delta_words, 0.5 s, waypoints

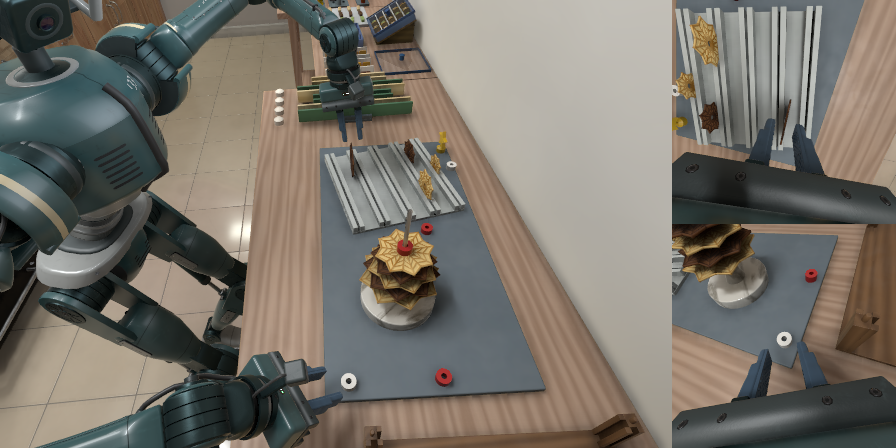R -37 568 199, 61 69 39, 55 0 -84, 35. L 20 489 736, 11 99 -10, -99 11 -5, 24. Base. Camera 635, -3 73 68, 100 4 0

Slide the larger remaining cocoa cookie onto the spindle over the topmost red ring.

L left 2 down 14 away 20 tipaway 1 ccw 2 tipleft 6 B500500500
